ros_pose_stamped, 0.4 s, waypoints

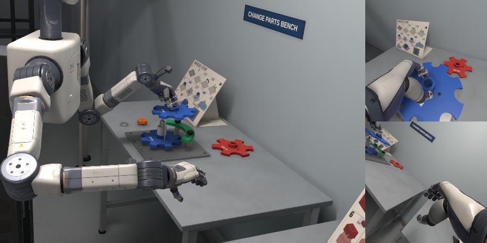R 560 -320 213, 31 40 -86, 53 68 50, 56, tips 15 11 125, 21 82 126, 4 82 125, -12 83 122, -27 85 109. L 467 424 217, 49 -10 -87, -22 -98 -1, 36, tips 14 -20 124, 24 -71 126, 6 -72 125, -10 -43 56, -22 -42 51. Base. Camera 548 -1542 887, -2 94 -35, 100 5 8
right_pose: {position: {x: 0.5595, y: -0.3204, z: 0.2132}, orientation: {x: 0.314, y: 0.913, z: 0.247, w: 0.084}}
right_gripper: {position: 0.0558}
right_thumb: {thumb_x: 0.0145, thumb_y: 0.0114, thumb_z: 0.1247}
right_index: {index_x: 0.0210, index_y: 0.0819, index_z: 0.1257}
right_middle: {middle_x: 0.0041, middle_y: 0.0825, middle_z: 0.1254}
right_ring: {ring_x: -0.0124, ring_y: 0.0827, ring_z: 0.1217}
right_little: {little_x: -0.0273, little_y: 0.0846, little_z: 0.1094}
left_pose: {position: {x: 0.4669, y: 0.4237, z: 0.2169}, orientation: {x: 0.960, y: -0.108, z: 0.259, w: 0.024}}
left_gripper: {position: 0.0362}
left_thumb: {thumb_x: 0.0142, thumb_y: -0.0203, thumb_z: 0.1243}
left_index: {index_x: 0.0238, index_y: -0.0714, index_z: 0.1255}
left_middle: {middle_x: 0.0057, middle_y: -0.0716, middle_z: 0.1254}
left_ring: {ring_x: -0.0100, ring_y: -0.0429, ring_z: 0.0558}
left_little: {little_x: -0.0219, little_y: -0.0417, little_z: 0.0509}
base: {forward: 0.0000, left: 0.0000, turn_left: 0.000}

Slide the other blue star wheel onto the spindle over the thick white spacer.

right_pose: {position: {x: 0.5597, y: -0.3204, z: 0.2128}, orientation: {x: 0.314, y: 0.913, z: 0.247, w: 0.084}}
right_thumb: {thumb_x: 0.0146, thumb_y: 0.0112, thumb_z: 0.1247}
right_index: {index_x: 0.0210, index_y: 0.0821, index_z: 0.1257}
right_middle: {middle_x: 0.0040, middle_y: 0.0817, middle_z: 0.1244}
right_ring: {ring_x: -0.0125, ring_y: 0.0833, ring_z: 0.1217}
right_little: {little_x: -0.0274, little_y: 0.0844, little_z: 0.1088}
left_pose: {position: {x: 0.4172, y: 0.4592, z: 0.2035}, orientation: {x: 0.965, y: -0.029, z: 0.261, w: 0.003}}
left_gripper: {position: 0.0208}
left_thumb: {thumb_x: 0.0173, thumb_y: -0.0464, thumb_z: 0.1173}
left_index: {index_x: 0.0225, index_y: -0.0567, index_z: 0.1216}
left_middle: {middle_x: 0.0056, middle_y: -0.0603, middle_z: 0.1220}
left_ring: {ring_x: -0.0101, ring_y: -0.0431, ring_z: 0.0556}
left_little: {little_x: -0.0215, little_y: -0.0417, little_z: 0.0508}
base: {forward: 0.0000, left: 0.0001, turn_left: 0.001}
